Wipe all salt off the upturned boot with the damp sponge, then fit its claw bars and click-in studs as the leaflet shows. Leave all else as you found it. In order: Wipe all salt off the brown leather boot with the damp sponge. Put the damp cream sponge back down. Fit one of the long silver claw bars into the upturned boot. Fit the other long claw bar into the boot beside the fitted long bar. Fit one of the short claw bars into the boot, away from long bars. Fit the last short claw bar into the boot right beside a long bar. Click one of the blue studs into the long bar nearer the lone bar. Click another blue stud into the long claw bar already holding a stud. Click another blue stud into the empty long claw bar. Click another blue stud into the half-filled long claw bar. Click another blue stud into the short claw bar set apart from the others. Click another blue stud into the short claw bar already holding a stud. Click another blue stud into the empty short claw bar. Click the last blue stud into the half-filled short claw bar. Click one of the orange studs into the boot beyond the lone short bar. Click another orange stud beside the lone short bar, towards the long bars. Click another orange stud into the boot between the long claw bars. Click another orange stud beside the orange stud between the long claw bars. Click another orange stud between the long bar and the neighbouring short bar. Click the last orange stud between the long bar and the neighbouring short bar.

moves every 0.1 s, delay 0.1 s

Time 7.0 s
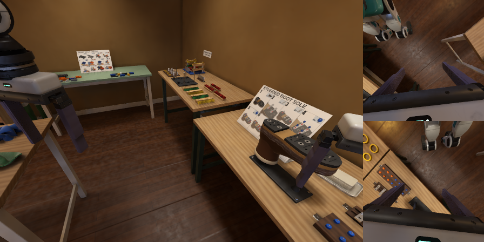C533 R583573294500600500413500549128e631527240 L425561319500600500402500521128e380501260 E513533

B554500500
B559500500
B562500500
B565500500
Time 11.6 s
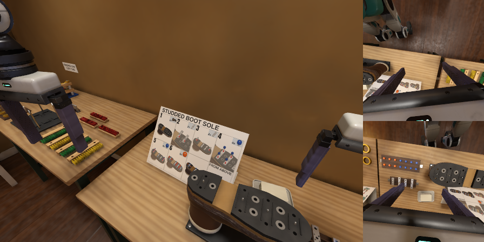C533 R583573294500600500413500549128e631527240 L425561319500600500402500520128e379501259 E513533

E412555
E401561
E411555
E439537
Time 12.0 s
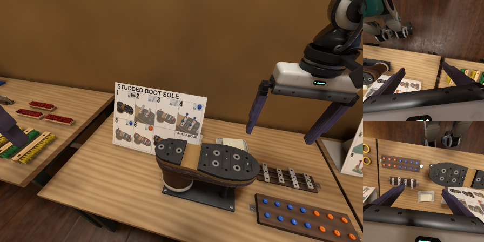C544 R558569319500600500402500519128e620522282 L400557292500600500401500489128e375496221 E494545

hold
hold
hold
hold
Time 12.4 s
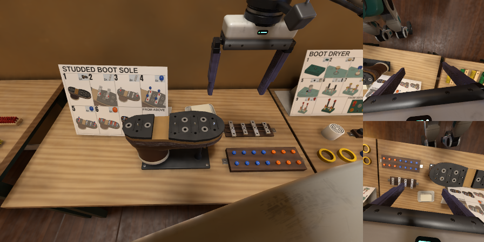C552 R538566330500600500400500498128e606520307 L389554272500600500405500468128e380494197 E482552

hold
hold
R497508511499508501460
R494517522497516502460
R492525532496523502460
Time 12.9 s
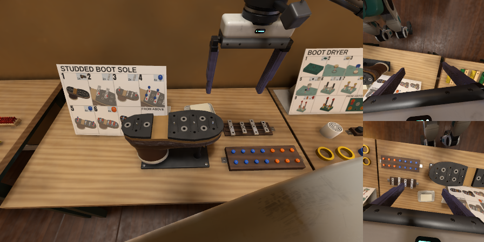C552 R537568332500600500400500503128e606520309 L389554271500600500405500468128e380494197 E482552

R491530538496527503500
R490532541496529503460
R489531542496530503467
R489532543496530503500
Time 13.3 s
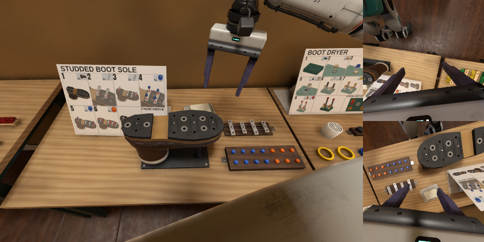C552 R533580348494600493409498541088e599525313 L389554271500600500405500468128e380494197 E482552

R490533542496530504500
R490536538497530504500
R491540534497530504500
R492545528498528504500
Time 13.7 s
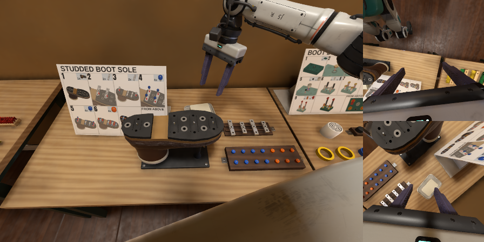C552 R528595366486598490437499578071e589532318 L389554271500600500405500468128e380494197 E482552

R494548522498526503500e489519502
R496544514499522503500e495517500
R497537507500516503500
R499526502500510502500
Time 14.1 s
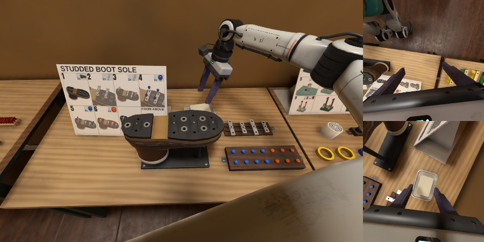C552 R525615375477597493471501596071e584540319 L389554271500600500405500468128e380494197 E482552

R499515501501506501500
hold
R500501500
hold
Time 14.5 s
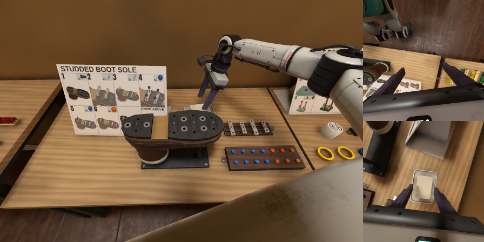C552 R525623376475597496482500598071e584544319 L389554271500600500405500468128e380494197 E482552

hold
R500510501
R501520502
R501525502
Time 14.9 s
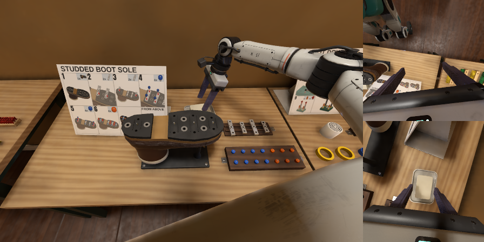C552 R525626376475597496482500598071e584545319 L389554271500600500405500468128e380494197 E482552

R500526502
R499525501
R500521500
R500514500
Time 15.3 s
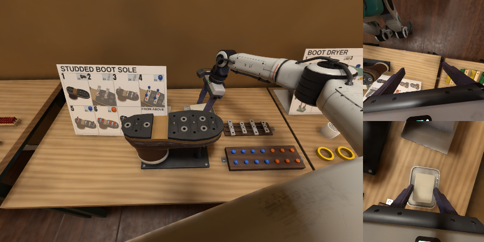C552 R525637377475597495482500598071e580550318 L389554271500600500405500468128e380494197 E482552

R501509500
R500504500
hold
R500500500500500500460
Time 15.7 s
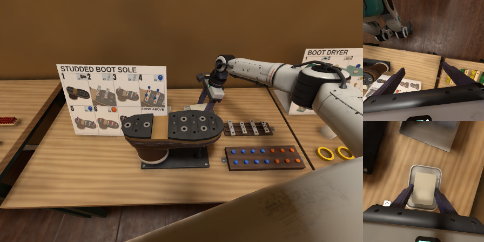C552 R525641377475597496482500598071e579553318 L389554271500600500405500468128e380494197 E482552

R500500500500500500460
R500500500500500500460
hold
R500500500500500500490
R500500500500500500490
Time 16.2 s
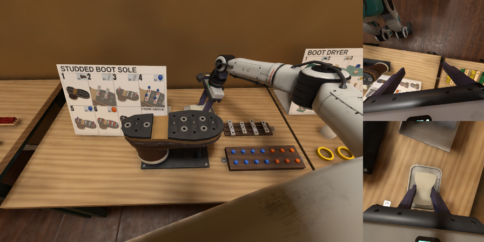C552 R525641377475597496482500598047e579553318 L389554271500600500405500468128e380494197 E482552

R500500500500500500490
hold
hold
R500500500500500500493
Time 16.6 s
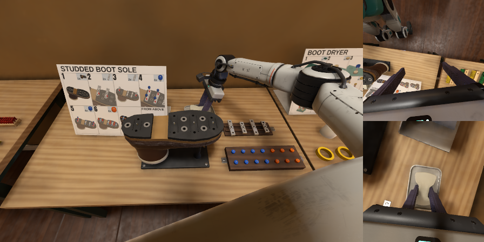C552 R525641377475597496482500598029e579553318 L389554271500600500405500468128e380494197 E482552

hold
hold
R500487500
R500472499499502500500
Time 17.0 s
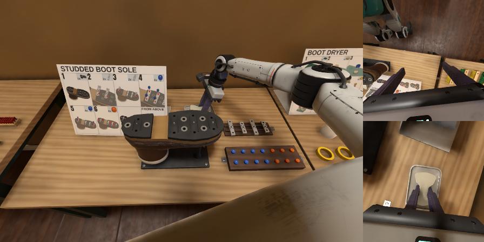C552 R525640377475597496482500598026e579553318 L389554271500600500405500468128e380494197 E482552

R497460493499509499500
R492455484498516498500
R490460477497523497500
R488469473496528496500
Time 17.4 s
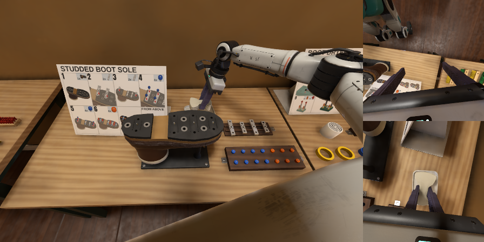C552 R524624373476597498495501600026e586544318 L389554271500600500405500468128e380494197 E482552

R487474471496531496500
R487476471496531496500e506483499
R487478473496531496500
R487481475496531496500
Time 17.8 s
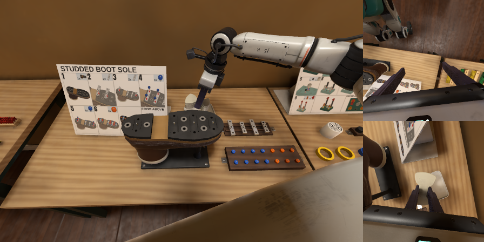C552 R518612361482598503539504592026e592537317 L389554271500600500405500468128e380493197 E482552

R486485477496531496500
R487488480496531496500
R487491482496531496500
R487493484496531496500
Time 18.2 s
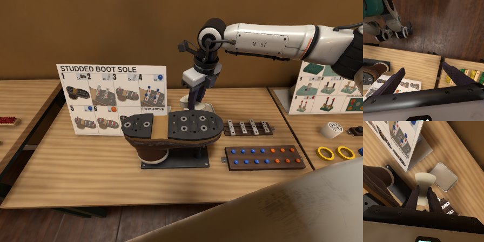C552 R513604351491599504577505563026e588532318 L389554271500600500405500468128e380493197 E482552

R487495486496530496500
R488497488497528496500
R491499491498522497500
R494500494498514498500
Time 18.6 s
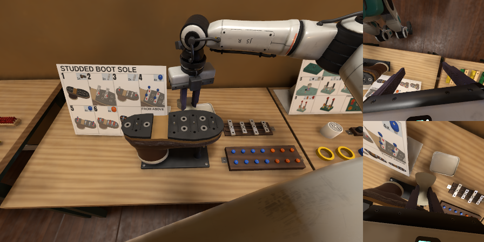C552 R508602345498600502596502528026e580531321 L389554271500600500405500468128e380493197 E482552

R497500497499506500500
R499500499500502500500
hold
hold
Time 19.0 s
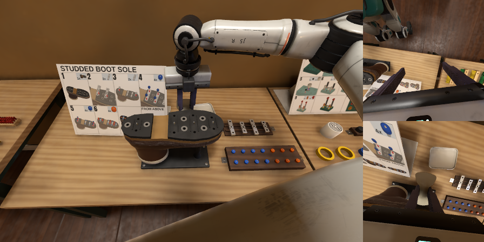C552 R505602343500600500600500509026e577531321 L389554271500600500405500468128e380493197 E482552

R495500492500497500500e499496500
R488500484500495500500
R480500486500494500500
R473500491499494500500
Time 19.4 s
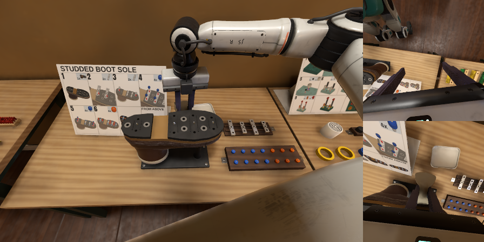C552 R503602339500600500599500513026e576530322 L389554271500600500405500468128e380493197 E482552

R468500491499498501500
R466500491500503501500
R465499492500509501500
R464499493499512501500
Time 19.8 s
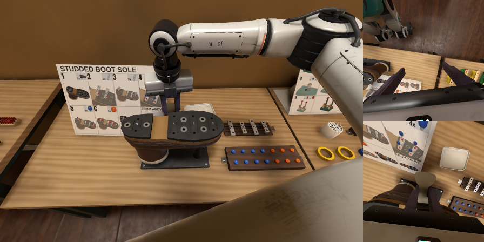C552 R491602336501600501599499516026e564530323 L389554271500600500405500468128e380493197 E482552

R464500495
R464500496500498501500
R464499495500491501500
R465499493499487501500
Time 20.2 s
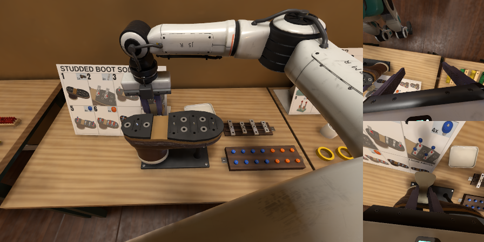C552 R478602335501600500600499507026e550530322 L389554271500600500405500468128e380493197 E482552

R466500491499479501500
R468500489500470501500
R472499487500466500500
R477499485499465500500
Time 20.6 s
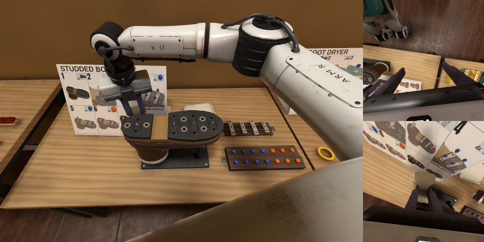C552 R462602333500600501592499539026e536531319 L389554271500600500405500468128e380493197 E482552

R481500483499465501500
R484500481499465501500
R487500479499465500500
R489500478499465499500
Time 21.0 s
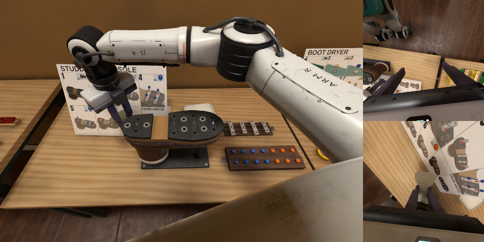C552 R454602327500600501559499580026e528531316 L389554271500600500405500468128e380493197 E482552

R493500476499465499500
R497500476499465499500
R500500475498465499500
R503501474498466499500
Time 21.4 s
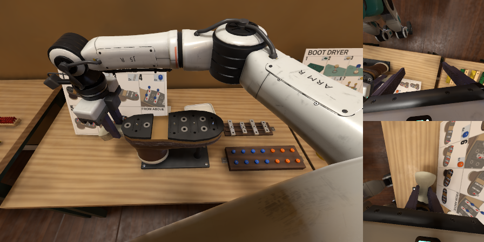C552 R450602319500600502510498600027e525531314 L389554271500600500405500468128e380493197 E482552

R506501476499466499500
R509501479499465499500
R513500481499465499500
R515500482499466499500
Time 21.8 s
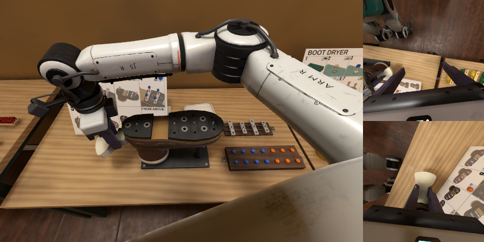C552 R451602309499600501458499591026e527531315 L389554271500600500405500468128e380494197 E482552

R518501484500466498500
R521501487500465498500
R523500489500465498500
R526500491500466499500
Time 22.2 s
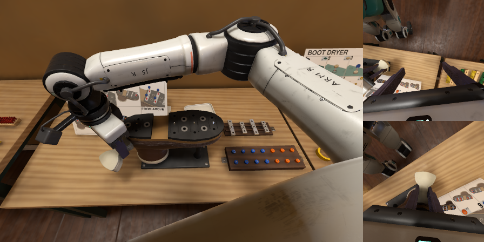C552 R457602301499600500417499556026e531531317 L389554271500600500405500468128e380494197 E482552

R530500495500469499500
R533500498500472499500
R535500500500479498500
R534500501500487498500
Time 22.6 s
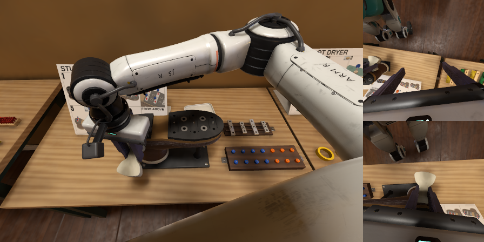C552 R469602297499600500401499511026e541531321 L389554271500600500405500468128e380494197 E482552

R528500502500492499500
R520500504500496499500
R511500504
R505500503501500499500
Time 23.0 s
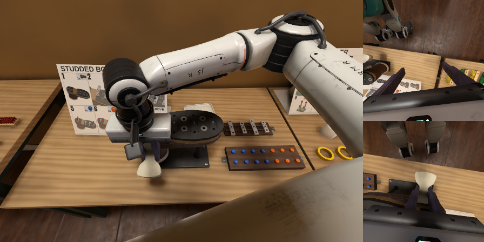C552 R480602297499600499400499496026e551531323 L389554271500600500405500468128e380494197 E482552

hold
hold
R513500504501504500500
R525500504501508500500
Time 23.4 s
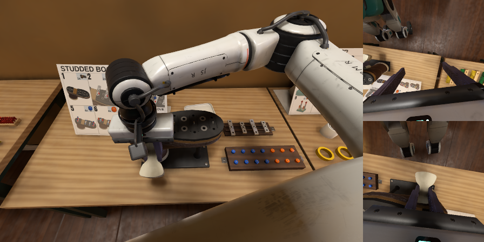C552 R481602297500600500400500495026e552531323 L389554271500600500405500468128e380494197 E482552

R532500503500512500500
R534500501500513499500
R535500499500507498500
R536500499501498498500
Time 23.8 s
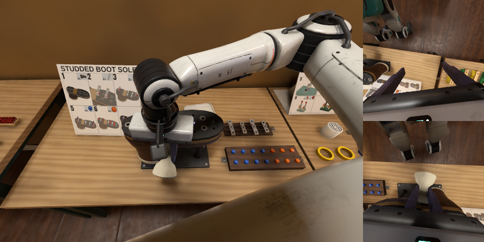C552 R493602297498600499400499510027e564531323 L389554271500600500405500468128e380494197 E482552

R536500500501493499500
R536500501500489499500
R535500503500486499500e536497491
R535500504501484499500e537496489
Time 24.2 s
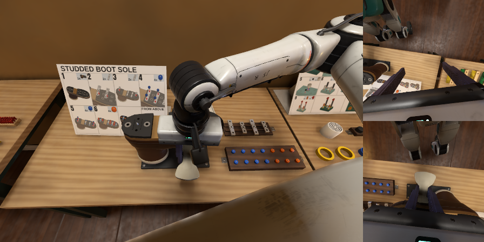C552 R508602296499600500400499500026e579531321 L389554271500600500405500468128e380494197 E482552

R535500506501482499500e538497486
R535500508500480499500
R533500511500475499500
R530500514501470499500
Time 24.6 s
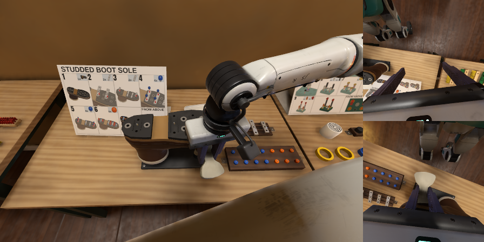C552 R522603297499600499404499472026e596530315 L389555271500600500405500468128e380494197 E482552

R527499516501468499500
R524499518501467499500
R520500522501466500500
R517500525500467500500
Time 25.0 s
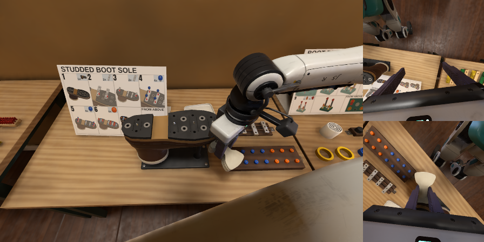C552 R534603304500600500428500430026e609531307 L389555271500600500405500468128e380494197 E482552

R513499528501474500500
R509499530501483500500
R504499526501491500500
R500499517
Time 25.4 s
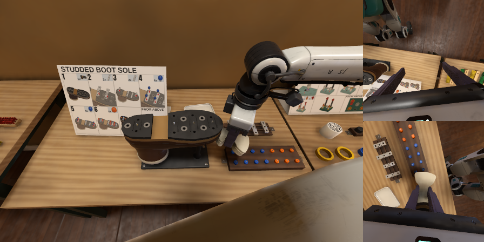C552 R540603315500600499462499408026e614531303 L389555271500600500405500468128e379494197 E482552

R497499500502502501500
R495499483501505501500
R490499475501514501500e497497503 Le501500500
R486499473500523501500
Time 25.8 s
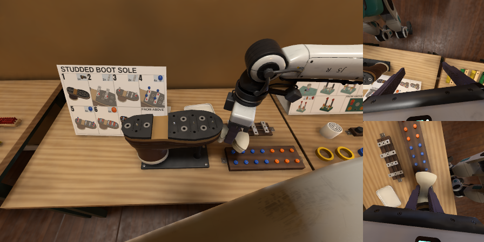C552 R540603315501600500461500408026e614531302 L389555271500600500405500468128e380494197 E482552

R482499475500529501500
R479499478499532501500
R476499482499533501500
R473499485500534501500e474498519
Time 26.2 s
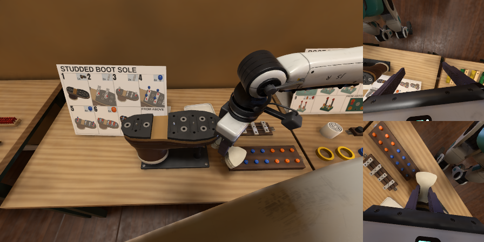C552 R534602304501600500427501431026e609530307 L389554271500600500405500468128e380493197 E482552

R470499487500532501500e469497520
R468499490500529501500
R467500493500524501500
R466500495501519501500
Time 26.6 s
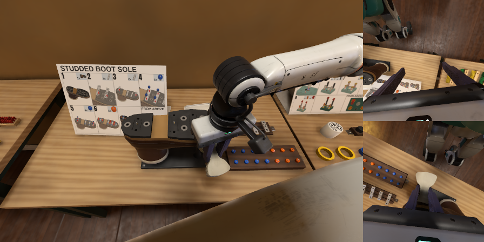C552 R523602298501600500404501472026e595529316 L389554271500600500405500468128e380493197 E482552

R465499498501518501500
R465499500500518501500
R465499502500515502500
R466499504501512502500
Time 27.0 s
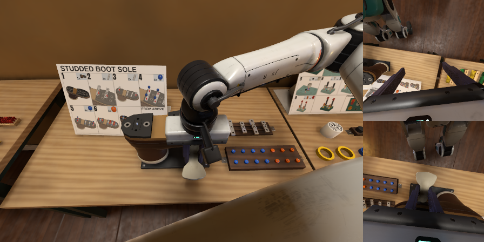C552 R509602296502600499400502500026e578530321 L389554271500600500405500468128e380493197 E482552

R473499504501508501500
R481499504501505501500
R489499504
hold
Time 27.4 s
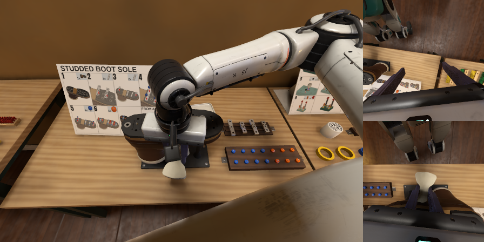C552 R498602296501600499401501513026e568530323 L389554271500600500405500468128e380493197 E482552

hold
hold
hold
hold
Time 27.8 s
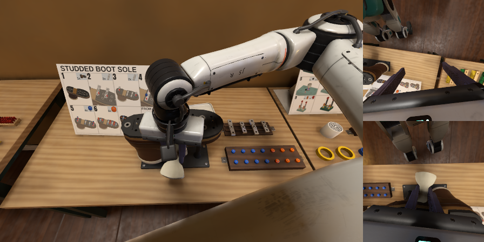C552 R497602297501600499401501513026e567530323 L389554271500600500405500468128e380493197 E482552

R496500503
R486499504501497501500
R475499506501494500500
R468499506501490500500
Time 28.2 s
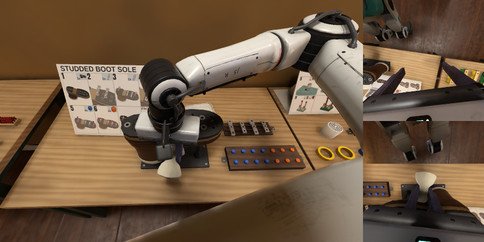C552 R494602297501600499401501510026e565531323 L389554271500600500405500468128e380493197 E482552

R466499504501488501500
R465499503e470498498
R465500502501502501500e468498496
R464500503501508501500e470497495
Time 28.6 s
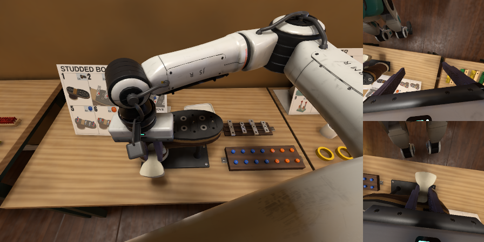C552 R481602297501600499400501498026e552531323 L389554271500600500405500468128e380493197 E482552

R464500505501513501500e471500494
R466499506501521501500
R469499507502529501500
R472499510502533501500
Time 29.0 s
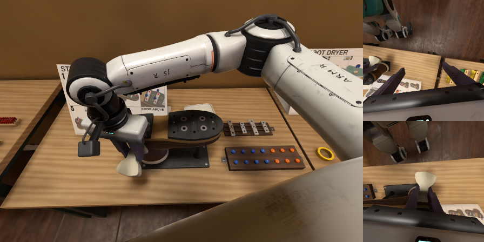C552 R465602298501600499403502524026e538531320 L389554271500600500405500468128e380493197 E482552

R476499513501534502500
R480500516501535502500
R482500518501535501500
R485500520501535500500
